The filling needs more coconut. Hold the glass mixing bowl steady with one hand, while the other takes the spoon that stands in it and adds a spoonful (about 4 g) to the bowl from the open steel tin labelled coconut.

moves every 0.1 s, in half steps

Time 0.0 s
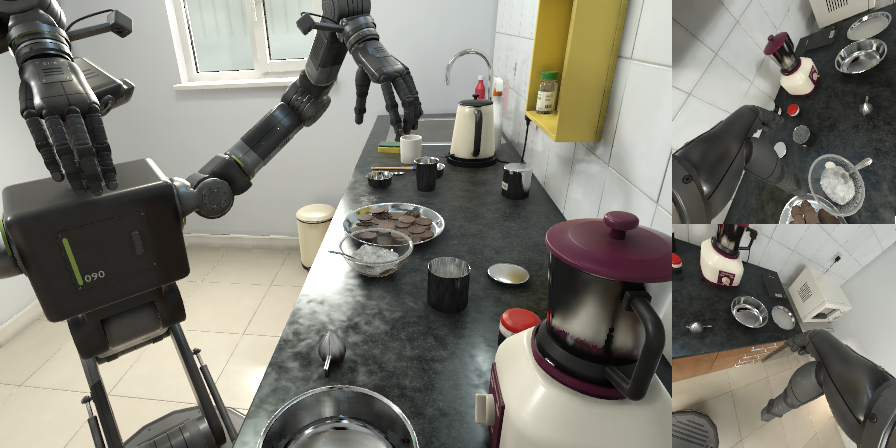C525 R417537381500600500558500418096t515488623i521606624m504606625r487607622l472604602e336516368 L512541445499600500442500581096t515512623i521394624m504394625r487393622l472396602e473541520

R498498498 L498498498
R496494501 L498494500
R496484501e509496494 L496482501e497486505
R497470503e514486491 L495468503e493468508
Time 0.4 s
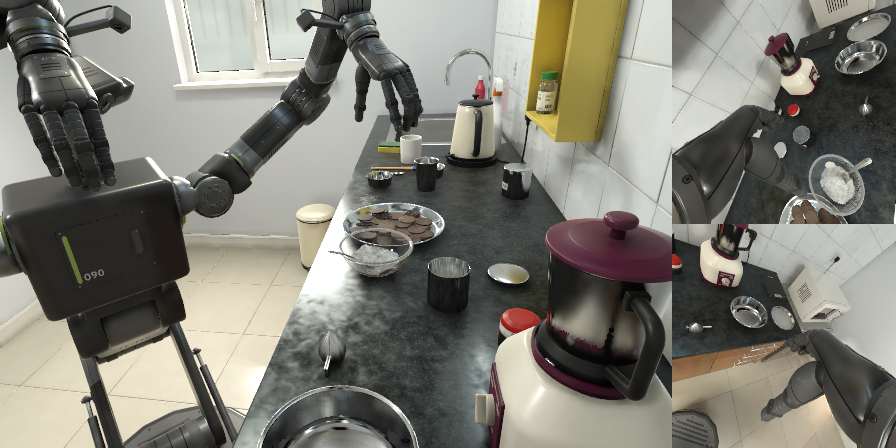C525 R417535381500600500558500419096t515488623i521606624m504606625r487607622l472604602e336516367 L512539445499600500442500581096t515512623i521394624m504394625r487393622l472396602e473540520

R495458503500500498500e513474493 L494456501500500498500e490452510
R495450503e510468498 L496450501e489446506
R496442501e511464504 L496440501e488440503
R498448498e509462504 L498446498e490444502
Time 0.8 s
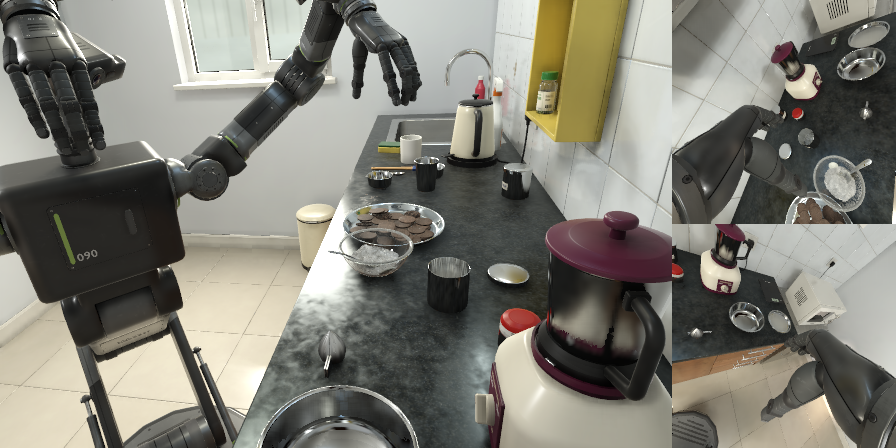C525 R416524382501600500558499418096t515488623i521606624m504606625r487607622l472604602e338510367 L511528446500600499442500581096t515512623i521394624m504394625r487393622l472396602e470529521

R499456496e505462503 L500454498e493450506
R499460496e505462503 L500458498e495452505
R499458496e505462503 L499456496e495452505
R500454498e505460505 L499454496e495450503
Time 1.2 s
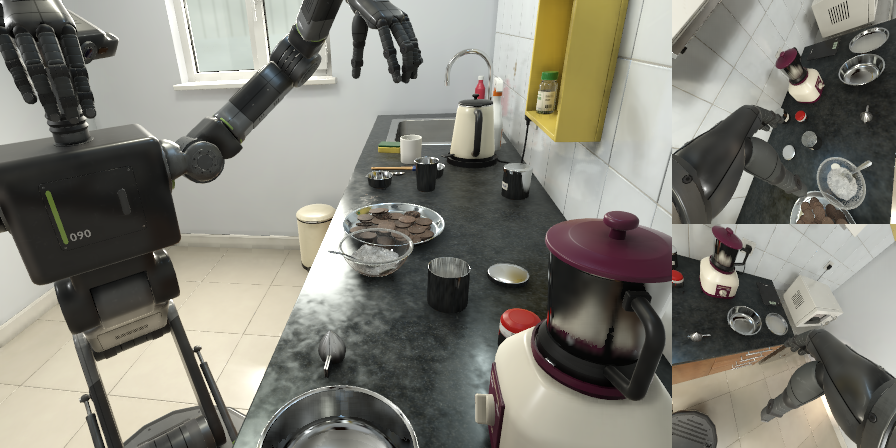C525 R417516382500600500558499418096t515488623i521606624m504606625r487607622l472604602e339502367 L511520446500600499442500581096t515512623i521394624m504394625r487393622l472396602e469518521

R500454498e505460505 L497452497e497450503
R499456496e505462503 L497456497e497454503
R499460496e504464501 L500460498e498458502
R499460496e504464501 L500460498e498456502
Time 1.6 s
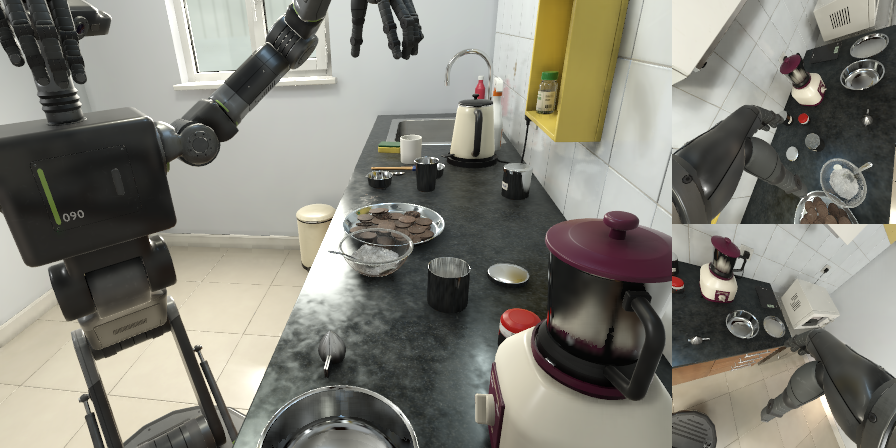C525 R417506382501600500558499418096t515488623i521606624m504606625r487607622l472604602e339494368 L512510446500600499442500581096t515512623i521394624m504394625r487393622l472396602e468507522

R499460496e504462501 L499458496e498456502
R497458497e506462501 L499456496e498454500
R497458497e508464498 L499458496e500456500
R497468497e507468496 L499466496e503462503
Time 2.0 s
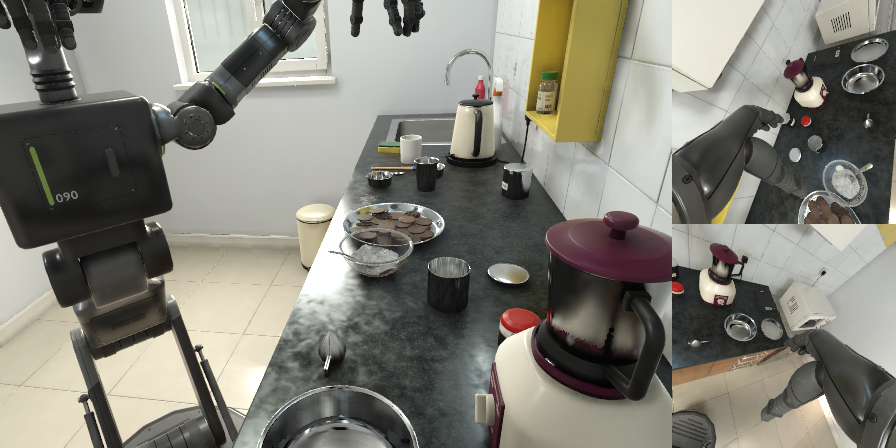C525 R417499381500600500558500418096t515488623i521606624m504606625r487607622l472604602e340486367 L512503445500600500442500581096t515512623i521394624m504394625r487393622l472396602e467498522

R499478496500500502500e507474494 L499478496e505474505
Re507488496
hold
hold
